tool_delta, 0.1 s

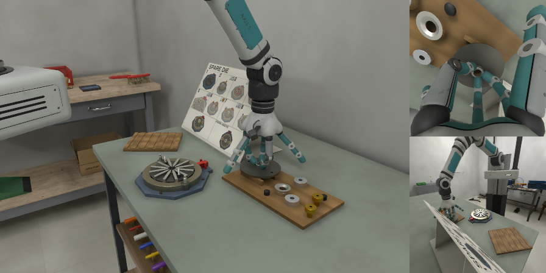R 144 389 766, 0 100 0, -24 0 97, 18, tips 0 -17 145, 108 -35 134, 10 14 146, -10 14 146, -108 -35 134. Base. Camera 433, -1 37 93, 100 3 0

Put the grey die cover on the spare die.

R508502483500500500482t500528480i494502505m485479483r514478483l506502505 B500500500
